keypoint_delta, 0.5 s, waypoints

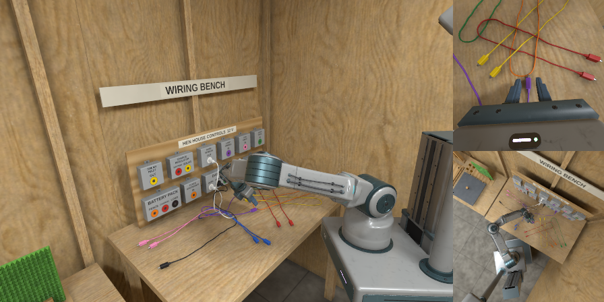R 94 600 1057, 47 82 33, 57 0 -82, 31. Base. Camera 658, -2 31 95, 100 5 0

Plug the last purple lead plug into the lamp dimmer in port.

R500545498495500504498500507 B500500500
